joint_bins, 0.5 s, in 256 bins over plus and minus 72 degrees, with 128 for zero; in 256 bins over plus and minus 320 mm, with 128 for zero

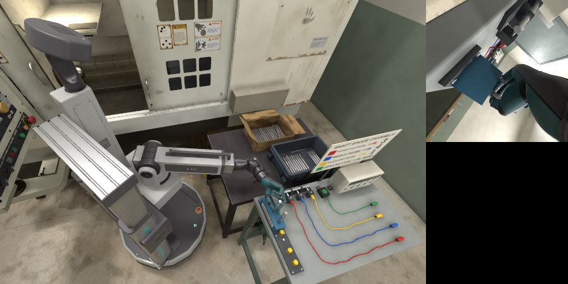R joints 52 87 29 -91 -63 3, 235 -595 167, -88 -47 -1, 47 -88 0, 9, tips 15 36 121, 23 60 122, 6 60 122, -8 29 65, -17 31 56. Torso joints 408. Base. Camera -235 -573 1020, 53 38 -76, 62 -79 3

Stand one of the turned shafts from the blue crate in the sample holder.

128 128 128 128 128 128 32 128 123 129 128 130 128 128 131 129 128 128 129 128 128 128 128 128 128 128
